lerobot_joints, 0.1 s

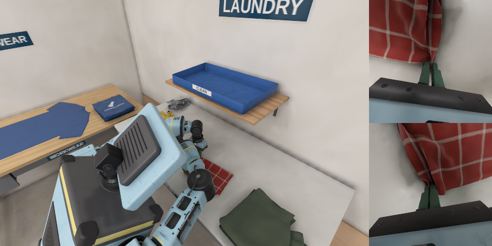R joints 129 -12 -100 68 -87 92 68, 497 99 15, 8 -21 -98, 20 -95 22, 2. L joints 124 23 -93 66 97 -85 -126, 635 149 15, -3 -10 -99, -21 97 -9, 7. Torso joints 318. Base. Camera 124 -463 860, 46 66 -59, 80 -60 -6
{"right_j1.pos": 128.5, "right_j2.pos": -12.3, "right_j3.pos": -100.1, "right_j4.pos": 68.4, "right_j5.pos": -87.3, "right_j6.pos": 92.4, "right_j7.pos": 67.7, "right_grip.pos": 2, "left_j1.pos": 123.6, "left_j2.pos": 23.2, "left_j3.pos": -93.2, "left_j4.pos": 66.0, "left_j5.pos": 97.2, "left_j6.pos": -84.9, "left_j7.pos": -125.6, "left_grip.pos": 6, "t1.pos": 318.1, "forward.pos": 0.0, "left.pos": 0.0, "turn_left.pos": 0.0}

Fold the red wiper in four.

{"right_j1.pos": 128.2, "right_j2.pos": -14.0, "right_j3.pos": -100.1, "right_j4.pos": 66.4, "right_j5.pos": -87.4, "right_j6.pos": 92.5, "right_j7.pos": 67.3, "right_grip.pos": 0, "left_j1.pos": 123.3, "left_j2.pos": 23.1, "left_j3.pos": -93.4, "left_j4.pos": 65.6, "left_j5.pos": 97.2, "left_j6.pos": -84.9, "left_j7.pos": -125.9, "left_grip.pos": 6, "t1.pos": 318.0, "forward.pos": 0.0, "left.pos": 0.2, "turn_left.pos": 0.0}
